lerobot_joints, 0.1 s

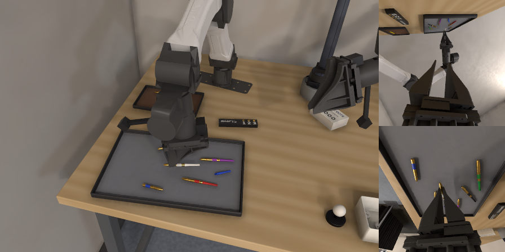R joints 8 37 73 70 82 -109, 499 -260 839, -3 13 -99, -90 -44 -3, 5. L joints 51 -24 148 -18 85 -20, 295 12 949, 53 -80 -28, 84 46 30, 26. Camera 958 12 1398, -69 -33 -64, -43 90 0
{"right_j1.pos": 7.5, "right_j2.pos": 36.9, "right_j3.pos": 73.4, "right_j4.pos": 70.5, "right_j5.pos": 82.2, "right_j6.pos": -108.8, "right_grip.pos": 7, "left_j1.pos": 50.7, "left_j2.pos": -24.2, "left_j3.pos": 148.4, "left_j4.pos": -17.9, "left_j5.pos": 84.8, "left_j6.pos": -19.5, "left_grip.pos": 35}

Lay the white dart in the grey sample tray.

{"right_j1.pos": 7.3, "right_j2.pos": 37.9, "right_j3.pos": 76.5, "right_j4.pos": 67.9, "right_j5.pos": 82.3, "right_j6.pos": -108.9, "right_grip.pos": 1, "left_j1.pos": 50.7, "left_j2.pos": -24.2, "left_j3.pos": 148.4, "left_j4.pos": -19.0, "left_j5.pos": 86.5, "left_j6.pos": -11.4, "left_grip.pos": 35}
